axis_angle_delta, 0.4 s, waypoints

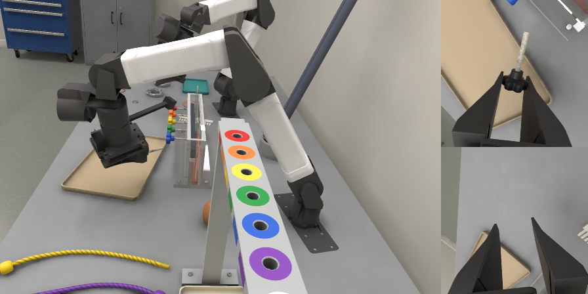R 339 -286 126, 44 -3 -90, -85 -34 -40, 42. L 408 113 83, -11 -38 -92, -35 88 -32, 28. Camera 471 832 510, -29 -83 -48, -96 28 11

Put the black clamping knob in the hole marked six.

right position: 0.0 0.0 0.0; gripper: 4.2
left position: -1.6 -0.4 0.8; rotation: -0.31 -0.12 -0.94 16.0; gripper: 1.8
